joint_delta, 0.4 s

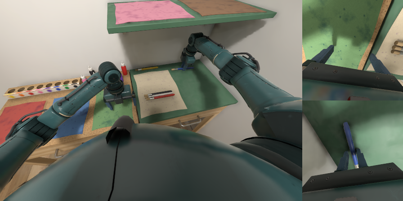R joints 71 30 -61 36 64 -76 -83, 654 -384 818, 20 -2 -98, -98 9 -20, 25. L joints 51 20 -60 104 56 -110 68, 412 61 830, 0 0 -100, 0 -100 0, 110. Torso joints 351. Base. Head -13 54. Camera 100 -16 1269, 57 -13 -81, -22 -97 0

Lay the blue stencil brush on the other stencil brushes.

R500497500494499503498500
